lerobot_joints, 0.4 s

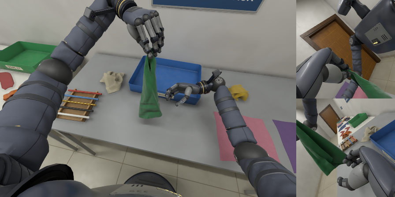R joints 37 17 -25 72 107 -93 0, 474 -41 199, -80 54 -28, 56 83 1, 40, tips 15 19 124, 21 74 125, 4 74 125, -13 75 122, -28 77 109. L joints 77 27 -48 78 148 -100 -67, 433 60 451, -37 -50 -78, 62 49 -61, 0, tips 14 -41 125, 21 -51 126, 4 -48 126, -13 -47 122, -27 -49 110. Torso joints 788. Base. Head 10 52. Camera 124 13 642, 60 11 -79, 17 -98 0
{"right_j1.pos": 37.4, "right_j2.pos": 17.4, "right_j3.pos": -25.0, "right_j4.pos": 71.6, "right_j5.pos": 106.6, "right_j6.pos": -93.2, "right_j7.pos": 0.1, "right_grip.pos": 42, "right_thumb_x.pos": 15.2, "right_thumb_y.pos": 19.3, "right_thumb_z.pos": 124.4, "right_index_x.pos": 21.1, "right_index_y.pos": 74.4, "right_index_z.pos": 125.3, "right_middle_x.pos": 4.1, "right_middle_y.pos": 74.3, "right_middle_z.pos": 125.3, "right_ring_x.pos": -12.6, "right_ring_y.pos": 75.4, "right_ring_z.pos": 121.7, "right_little_x.pos": -28.0, "right_little_y.pos": 77.5, "right_little_z.pos": 109.2, "left_j1.pos": 77.4, "left_j2.pos": 26.9, "left_j3.pos": -48.3, "left_j4.pos": 78.3, "left_j5.pos": 147.6, "left_j6.pos": -100.0, "left_j7.pos": -67.4, "left_grip.pos": 0, "left_thumb_x.pos": 13.5, "left_thumb_y.pos": -40.7, "left_thumb_z.pos": 124.9, "left_index_x.pos": 20.6, "left_index_y.pos": -50.5, "left_index_z.pos": 125.6, "left_middle_x.pos": 4.2, "left_middle_y.pos": -47.9, "left_middle_z.pos": 125.6, "left_ring_x.pos": -12.6, "left_ring_y.pos": -46.6, "left_ring_z.pos": 121.8, "left_little_x.pos": -27.2, "left_little_y.pos": -48.7, "left_little_z.pos": 109.5, "t1.pos": 787.7, "forward.pos": 0.0, "left.pos": 0.0, "turn_left.pos": 0.0, "pan.pos": 10.0, "tilt.pos": 52.1}

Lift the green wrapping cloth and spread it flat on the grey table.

{"right_j1.pos": 46.9, "right_j2.pos": 12.4, "right_j3.pos": -32.3, "right_j4.pos": 58.6, "right_j5.pos": 108.4, "right_j6.pos": -101.0, "right_j7.pos": -6.8, "right_grip.pos": 42, "right_thumb_x.pos": 15.3, "right_thumb_y.pos": 19.2, "right_thumb_z.pos": 124.3, "right_index_x.pos": 21.0, "right_index_y.pos": 74.1, "right_index_z.pos": 125.3, "right_middle_x.pos": 4.1, "right_middle_y.pos": 74.4, "right_middle_z.pos": 125.4, "right_ring_x.pos": -12.7, "right_ring_y.pos": 76.1, "right_ring_z.pos": 121.7, "right_little_x.pos": -27.9, "right_little_y.pos": 77.7, "right_little_z.pos": 109.2, "left_j1.pos": 77.9, "left_j2.pos": 25.4, "left_j3.pos": -48.1, "left_j4.pos": 78.0, "left_j5.pos": 147.8, "left_j6.pos": -102.7, "left_j7.pos": -69.3, "left_grip.pos": 0, "left_thumb_x.pos": 17.0, "left_thumb_y.pos": -60.6, "left_thumb_z.pos": 117.1, "left_index_x.pos": 19.4, "left_index_y.pos": -38.3, "left_index_z.pos": 121.0, "left_middle_x.pos": 4.8, "left_middle_y.pos": -43.6, "left_middle_z.pos": 122.7, "left_ring_x.pos": -12.6, "left_ring_y.pos": -47.2, "left_ring_z.pos": 121.8, "left_little_x.pos": -27.1, "left_little_y.pos": -49.3, "left_little_z.pos": 109.5, "t1.pos": 787.8, "forward.pos": 0.1, "left.pos": 0.0, "turn_left.pos": 0.0, "pan.pos": 10.1, "tilt.pos": 52.1}
